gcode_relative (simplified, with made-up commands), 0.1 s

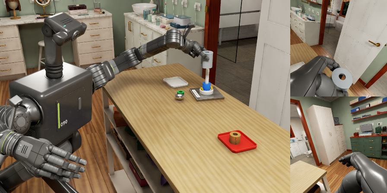R 390 -303 226, 50 65 -58, 87 -42 28, 96, tips 15 -12 123, 21 106 124, 4 106 125, -13 107 122, -28 104 102. L 412 661 238, 72 29 -63, 38 -93 0, 52, tips 15 -12 124, 24 -79 126, 6 -79 125, -10 -42 57, -22 -41 52. Base. Camera 888 -785 699, -46 79 -41, 87 49 -2

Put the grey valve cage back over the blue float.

T1 G91 G1 X-0.2 Y0.4 Z0.2
T2 G91 G1 X-2.4 Y16.2 Z-6.6 A0.0 B0.0 C0.0 S36.6
